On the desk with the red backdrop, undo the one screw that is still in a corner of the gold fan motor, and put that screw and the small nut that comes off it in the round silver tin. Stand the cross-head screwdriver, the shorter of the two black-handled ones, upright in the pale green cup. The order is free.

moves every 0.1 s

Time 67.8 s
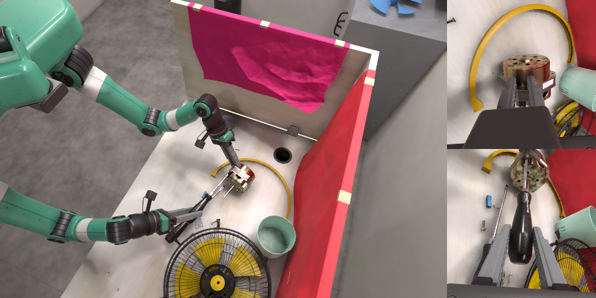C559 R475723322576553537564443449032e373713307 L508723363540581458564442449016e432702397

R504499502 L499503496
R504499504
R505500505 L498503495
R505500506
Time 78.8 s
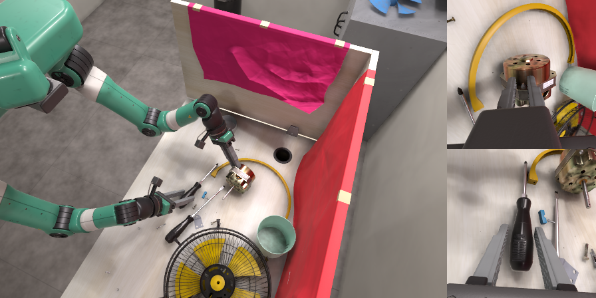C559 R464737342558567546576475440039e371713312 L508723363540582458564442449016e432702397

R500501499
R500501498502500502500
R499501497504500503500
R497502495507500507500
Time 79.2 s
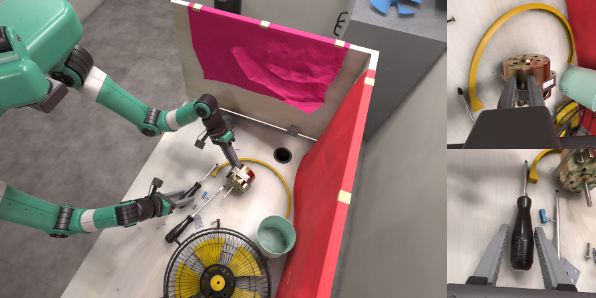C559 R464737342557567547577477440039e371713312 L508723363540582458564442449016e432702397

R496502494511501510500
R495503493513501513500
R494504492514501514500
R495503493512501512500
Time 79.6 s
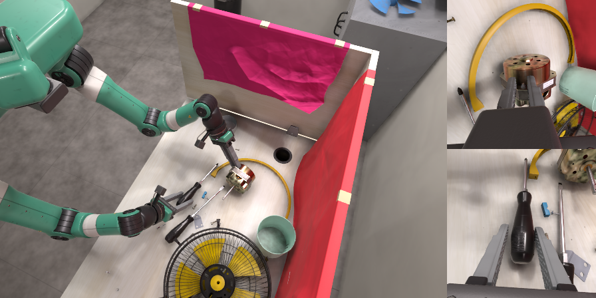C559 R463738340549567556578495437039e374712309 L508723363540581458564442449016e432702397

R496502494509500508461
R498501497506500505500
hold
hold
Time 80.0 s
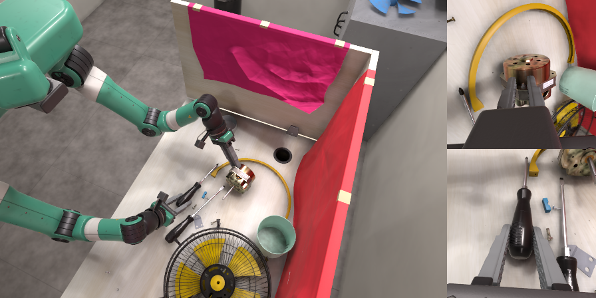C559 R462738339545566560578504437032e376711308 L508723363540582458564442449016e432702397

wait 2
R499500499
R498497497
R496492495
R494481491
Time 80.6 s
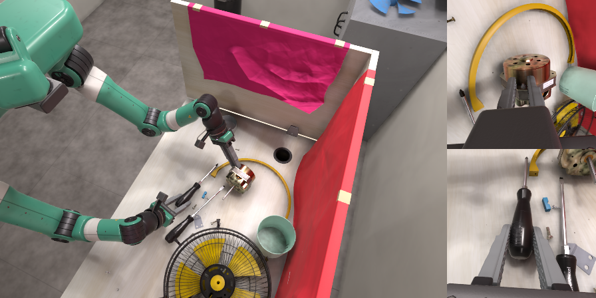C559 R461737338545566560578504437032e376711308 L508723363540581458564442449016e432702397

R493472486
R498465479501500501500
R506464473502500501500
R515465467504500502500
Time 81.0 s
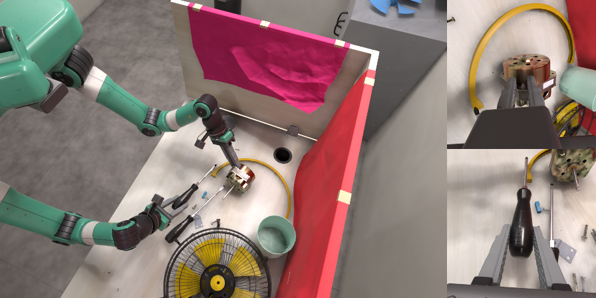C559 R461728332545566561578505437032e378710305 L508723363540581458564442449016e432702397

R522468464505500503500
R524476466
R523486471503500502500
R519497479
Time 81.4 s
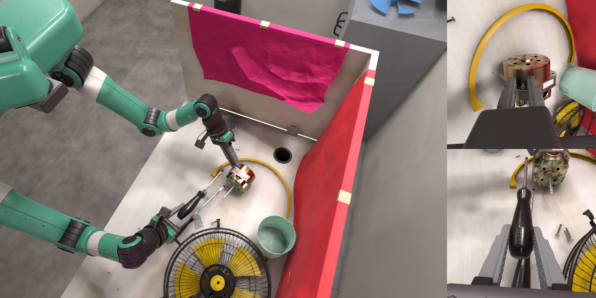C559 R468721323543564564578510438032e388704299 L508723363540581458564442449016e432702397

R516506485
R512508491
R508507494
R505504496
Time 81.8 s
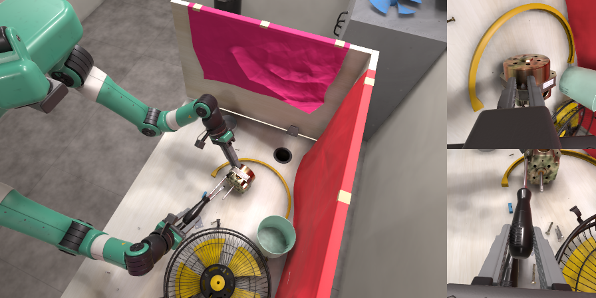C559 R471723320543564564578510438032e391702297 L508723363540581458564442449016e432702397

hold
R501501499
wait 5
R500501500
hold
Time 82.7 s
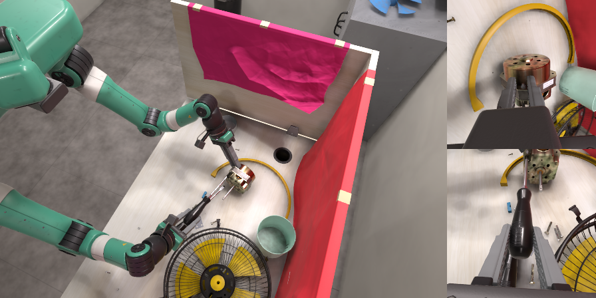C559 R472723320543564564578510438032e391702297 L508723363540581458564442449016e432702397

hold
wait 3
R501500500500501499500
R503500502500501498500
R504499503499501497500
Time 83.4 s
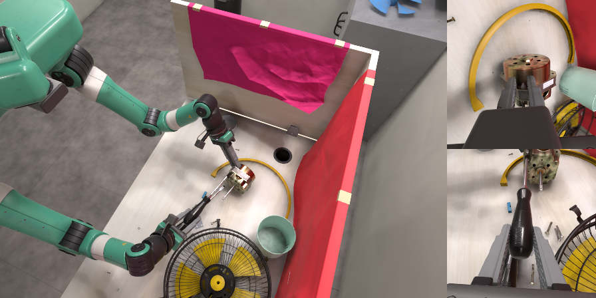C559 R472724320543564564578510438032e391702297 L508723363540581458564442449016e432702397

R505499503
R504499503499500498500
R502500502500500498500
hold
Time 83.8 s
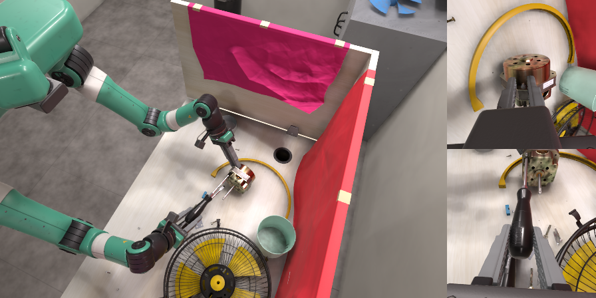C559 R473723321545563563578507437032e391702298 L508723363540581458564442449016e432702397

R500500500
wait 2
R500499499
hold
R501498500
L500502498
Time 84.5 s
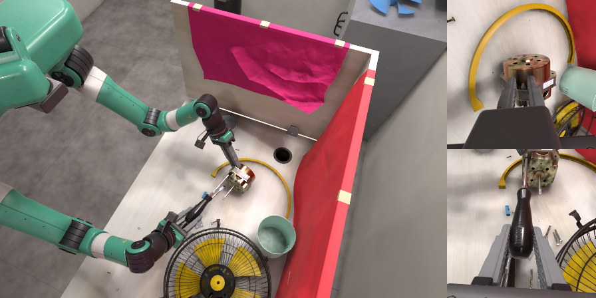C559 R473723321546563563578507437032e390702298 L508723363540581458564442449016e432702397

R502499501
R502500502
R503500503 L499502497
R504500504
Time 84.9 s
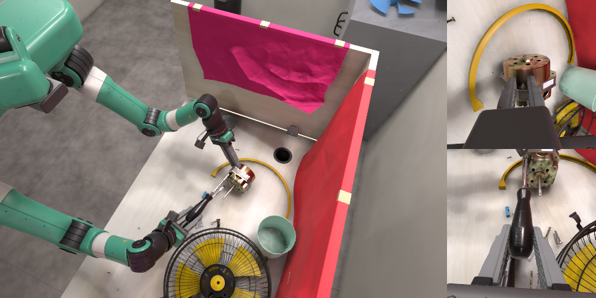C559 R473723322545563563578507437032e391702298 L508723363540582458564442449016e432702397

R504500504 L498502496
R505500505498500497500 L498502495
R506501504485500480500
R508500504470500461500 L497502494
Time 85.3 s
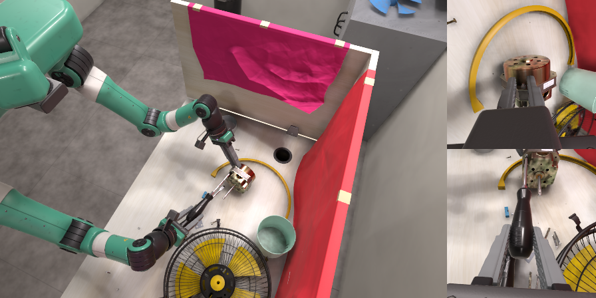C559 R474723322547563562578503437032e390703299 L508723364541582459564443449016e432702397

R509499504457500445500
R509496505451499438500
R507493504454499441500
R505491503460499449500
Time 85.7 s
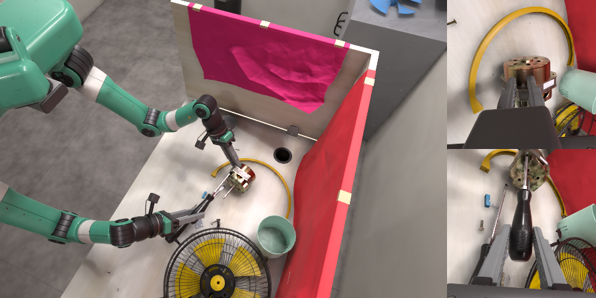C559 R476724322580549535560437451032e371713308 L508723364541582459564442450016e432702397

R499493499473499466500 L497502495
R495495495 L498502496
R495497494
R496498494497499495500
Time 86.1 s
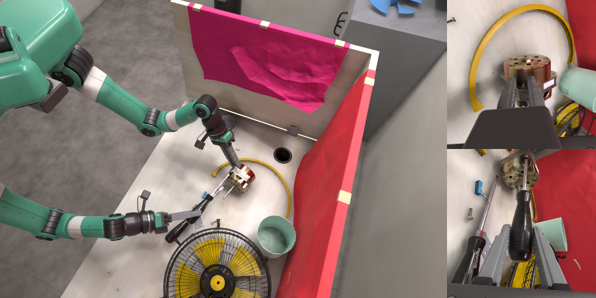C559 R476722321591532526539413469032e360716310 L508723363540582458564442449016e432702397

hold
hold
R499500498
hold
hold
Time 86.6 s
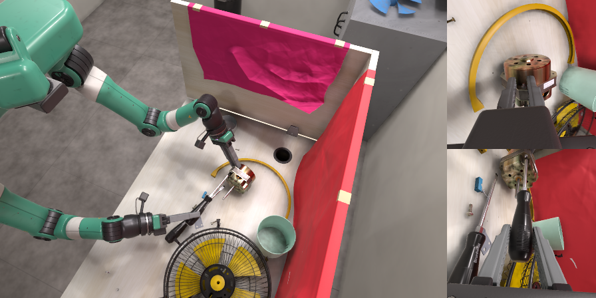C559 R475722320592530526537412470032e359716310 L508723363540582458564442449016e432702397

hold
R498499501502501503500 L500501498498501498500
R497499502504502506500 L500500498496501496500
R497499503507502511500 L501499498495501494500
R498500502510502514500 L501498498494501493485
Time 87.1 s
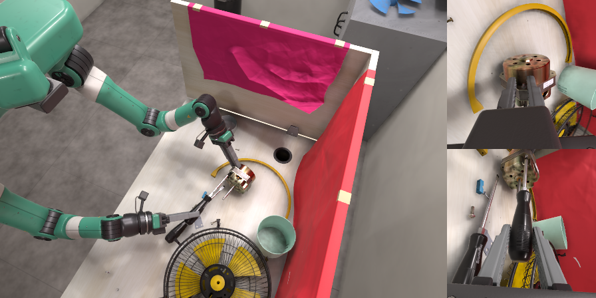C559 R474722321590534526541415467032e360716310 L508723363542579456562439450016e431703398

R499500501512501516500
R500501500514501517500
R500500501512500515500 L499500500501501502500
R500500501510500512500 L499500500505501506500
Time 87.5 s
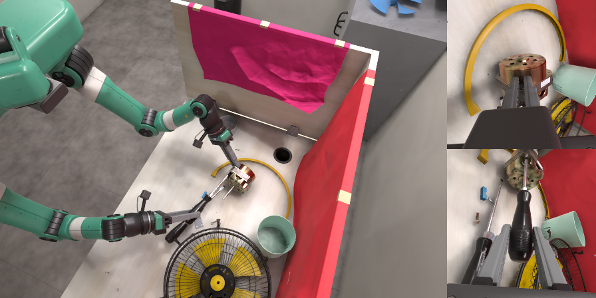C559 R474722321584545530554428456032e365715309 L508722363545576453559435452007e429705399

R500500501507500508500 L499501500508501510500
L499501500510500513500
L499500500510500514500
L499500500510500513500
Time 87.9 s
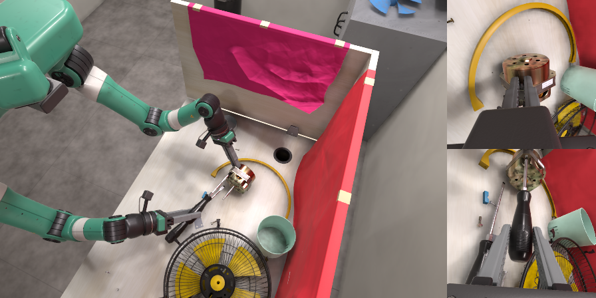C559 R474722321581548533559435452032e368714308 L508722363536584460565447446007e435700396

L499501500507500509500
hold
hold
hold
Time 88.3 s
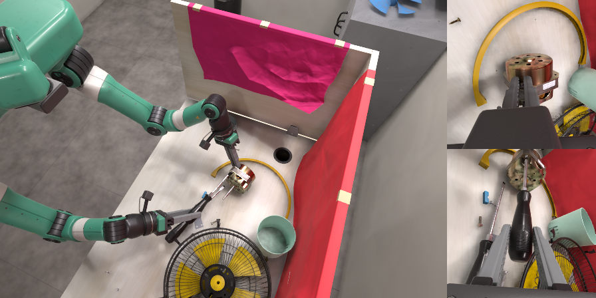C559 R474722321581549533559435452032e368714308 L508722363529589465569455443006e439696394

hold
R500500500 L499501499498500497500
R501501501 L500501499495500494500
L499501499492500490500
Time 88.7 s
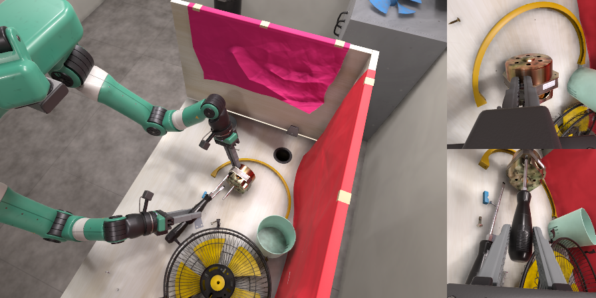C559 R474722321581549533559435452032e368714308 L508722363531588464568453444006e438697394

R501501501 L499501498491500489500
R502500501 L499501498490500488500
R502500502 L499500498491500489500
R503500504 L499501498493501492500
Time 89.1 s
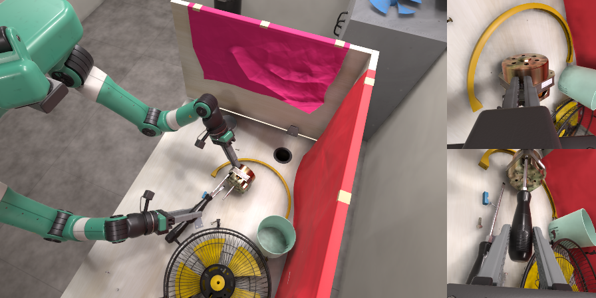C559 R475723322581549533559435452032e369714308 L508722363541580456562440449007e431702397

R504500506 L498501497
R505500507 L497501496
R505499507499500499500 L497501496499501499500
R505499507494499492500 L496501495498501499500
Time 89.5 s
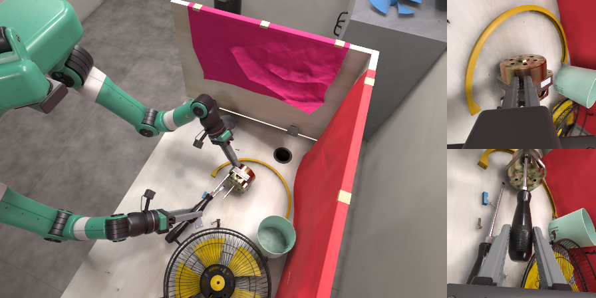C559 R475723322581549532559435452032e369714309 L508722363545577455560436451007e429704398

R505499506488499485500 L496501494497502498500
R505499506484498478500 L496501494494502495500
R504498506481498475500 L495501494490503491500
R504498505481498475500 L495500494488503488500
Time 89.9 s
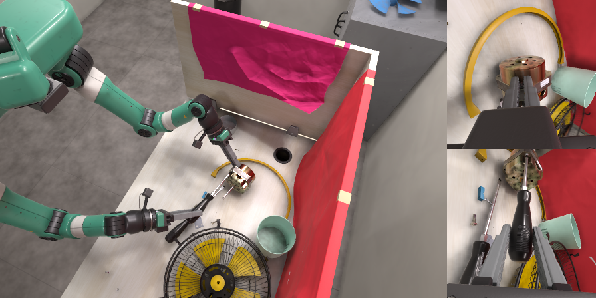C559 R476723322588539526547420462032e363715310 L508722363549573452557432454007e426706399

R504498505483499477500 L495500494487502486500
R504498505485499480500 L496500493487502486500
R505498505487499483500 L497500493487502487500
R504498504489499485500 L498500494488502488500
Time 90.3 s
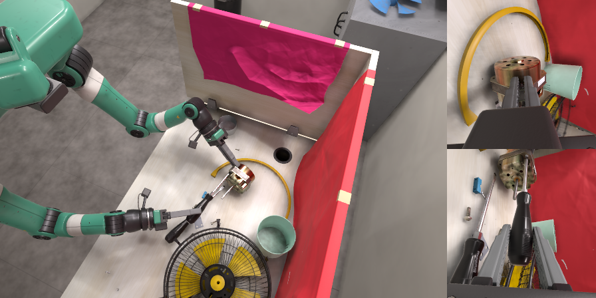C559 R476722322595524522528407477032e357716311 L508722363559558444545419462007e417711402

R503498504491499488500 L497500495490502490500
R500499500 L498500497492501493500
R496499495 L499500499
R495499494
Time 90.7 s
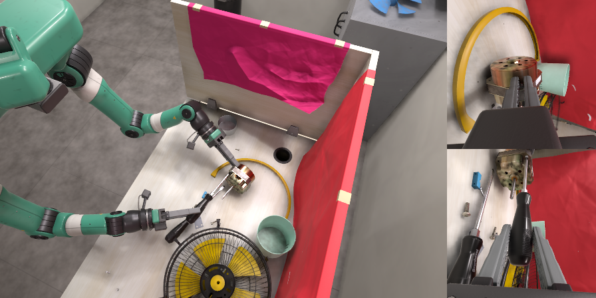C559 R476722322597516520520403484032e355717311 L508722363563548440537413469007e412713403

R495499493
hold
hold
L500501499500501500500
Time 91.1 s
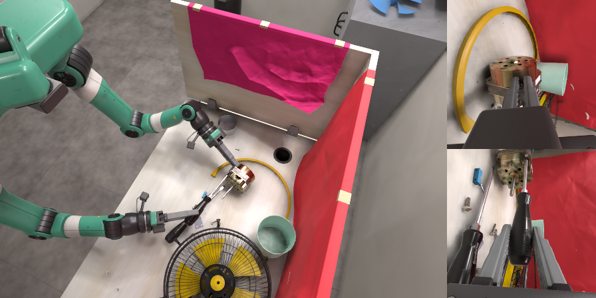C559 R475722321597515521519403485032e354717311 L508722363563547438536412470006e412713403

hold
hold
hold
L501501500500501500500
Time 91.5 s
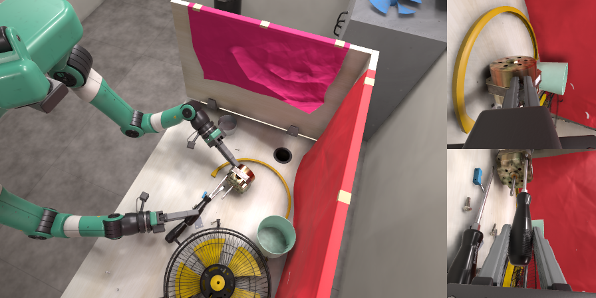C559 R475722321597515521519403485032e354717311 L508722363563547438536412470006e412713403

L502501501500503500500
L504501503500506500500
L505501504500508500500
L506501505500508500500
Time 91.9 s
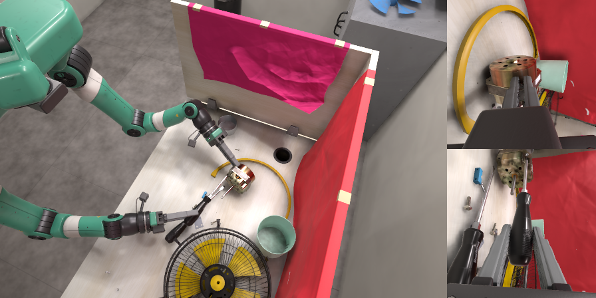C559 R475722321597515521519403485032e354717311 L509722363560547435535412469006e415712404

L504500504501507500500
L502500501
L499500499501503500511
R499499500
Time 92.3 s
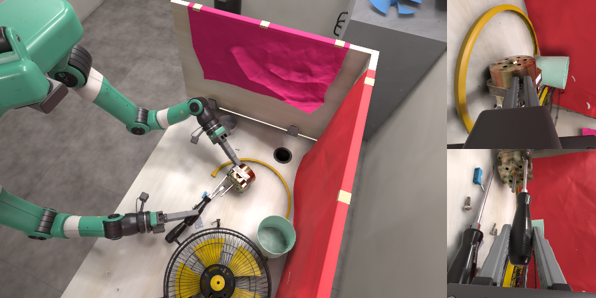C559 R475722321597515521519403485032e354717311 L509722364556547432533412466006e418711405

R499497500500501500500
R497495500 L497498503
R496492499500502500500 L494493506
R494489500499502499500 L488486512
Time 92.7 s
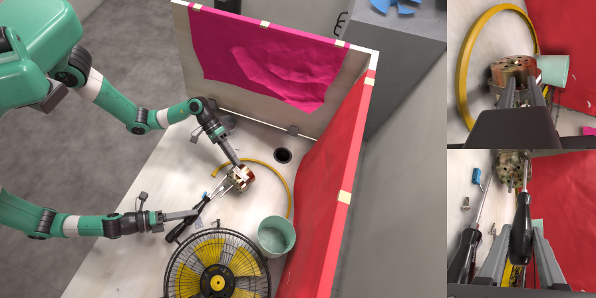C559 R474721321597515520519403485032e353717311 L509722364555547431533412466017e417711405

R493488500499503499500 L482481513500500501507
R493487500499503499500 L471481496499502503500
R494487499500503499500 L462484474499504506500
R495490499 L455488453499505508500
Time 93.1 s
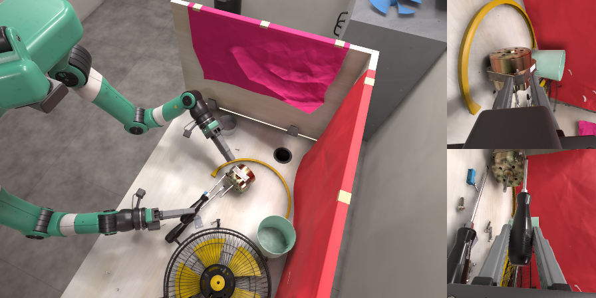C559 R472717321597515517518403485032e351717311 L502716365554548431534412466024e414712405

R496492499 L453490443499506508500
R498496500500501500500 L456493441499506508500
L463497445499505507500
L478504453499504505500
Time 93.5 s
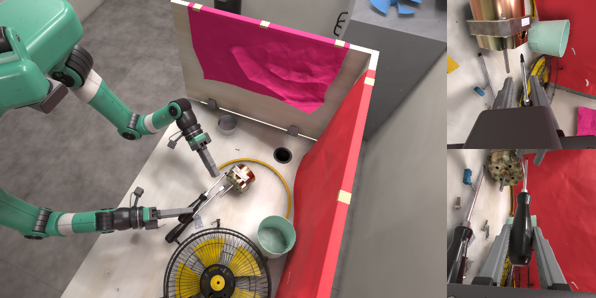C559 R471716320598515516517403485032e351717311 L488714348546552428539415464024e410713400

L493510463
L503512474
L506510482
L505506490
